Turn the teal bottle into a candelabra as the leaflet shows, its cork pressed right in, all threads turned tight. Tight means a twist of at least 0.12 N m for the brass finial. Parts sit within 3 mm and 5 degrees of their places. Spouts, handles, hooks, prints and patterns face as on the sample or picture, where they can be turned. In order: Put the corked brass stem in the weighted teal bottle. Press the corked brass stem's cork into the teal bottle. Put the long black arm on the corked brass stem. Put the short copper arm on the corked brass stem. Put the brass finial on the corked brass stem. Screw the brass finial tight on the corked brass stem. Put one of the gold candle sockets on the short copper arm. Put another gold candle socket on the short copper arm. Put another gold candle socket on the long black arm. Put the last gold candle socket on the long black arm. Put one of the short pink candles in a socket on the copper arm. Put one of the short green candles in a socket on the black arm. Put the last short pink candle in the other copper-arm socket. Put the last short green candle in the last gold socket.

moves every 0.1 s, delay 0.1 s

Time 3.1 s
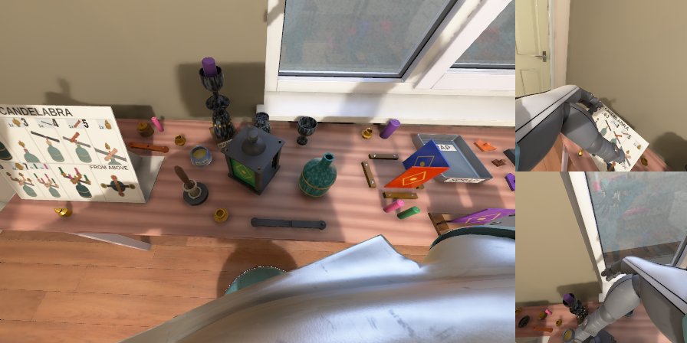C558 R522501329425566512533520592096t515488623i521606624m504606625e610481262 L395514265535559572590501456084t515503625i521404626m504404625e398517152 E481559

L494509512495513514500t500488500i500511500m500512500
L494509513495514514500t500487500i500511500m500512500
L495510513495514514500t500493500i500503500m500501500
L495510513495514514500t501480498i500512499m500505499
L495510513496514514500t500498500i500503500m500503500
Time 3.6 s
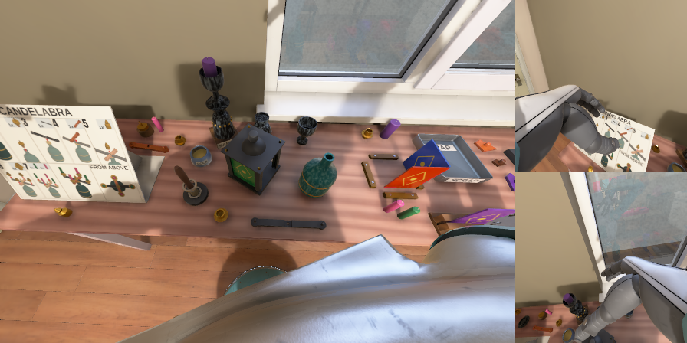C558 R522501329426566512533520592096t515488623i521606624m504606625e610481262 L393519271535574558574517435055t515488624i521418626m504417625e390519159 E481559

L495509513496514513500t500491499i500508499m500506499
L495509513495514513500t499507500i500497500m500501500
L495510513495514514500
L495510513496514514500t500506501
L495510513496514514500
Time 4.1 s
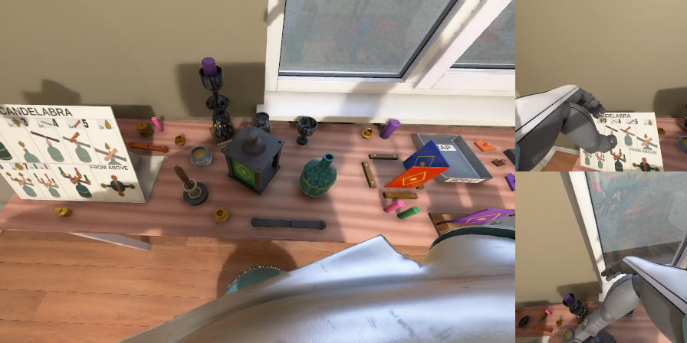C558 R522501329426566512533520592096t515488623i521606624m504606625e610481262 L390525277528586543549526417048t515484624i521422625m504421625e382523169 E481559

L496510513495514514500
L496510513495513514500
L496510513495513514500
L496510513495514514500
L496511513495514514500
